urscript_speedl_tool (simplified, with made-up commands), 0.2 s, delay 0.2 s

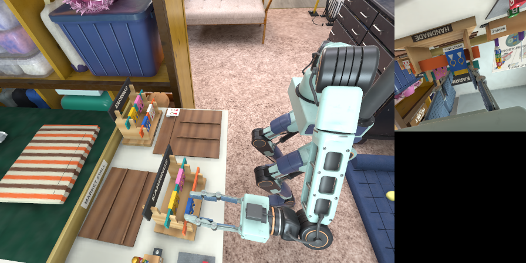R -41 523 172, -98 5 21, -21 1 -98, 47. Base. Camera 642, -5 77 63, 100 7 0

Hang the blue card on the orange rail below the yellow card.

speedl(in_tool([0.021, 0.002, 0.001, 0.00, 0.00, 0.00]), a=5)
rq_move(172)
set_base([0.000, 0.000, 0.00])
